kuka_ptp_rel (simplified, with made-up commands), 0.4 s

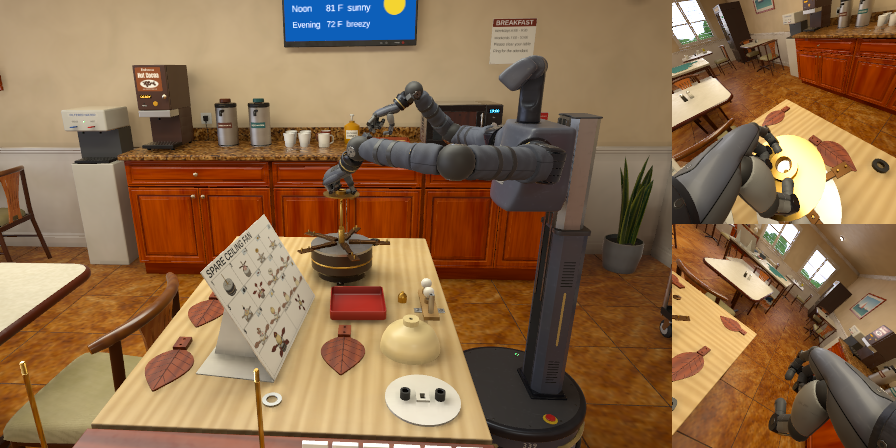R joints 74 70 -36 112 71 -90 32, 521 -370 1174, 17 0 -98, 98 0 17, 16, tips 18 25 107, 17 69 108, 7 44 74, -10 40 66, -22 39 60. L joints 98 36 -96 78 107 -47 24, 651 81 1043, -16 -39 -91, -92 39 0, 23, tips 16 -21 107, 17 -72 108, 7 -45 62, -10 -43 56, -22 -42 51. Torso joints 672. Base. Camera 568 1567 1437, 7 -95 -32, -100 -7 -1

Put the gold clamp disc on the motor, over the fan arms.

R: PTP_REL {A1 0.10, A2 -0.04, A3 0.02, A4 -0.06, A5 0.03, A6 -0.10, A7 -0.04}
R: GRIP(16.5)
L: PTP_REL {A1 -4.47, A2 0.21, A3 -2.18, A4 0.38, A5 -1.21, A6 5.30, A7 -1.28}
L: GRIP(7.3)
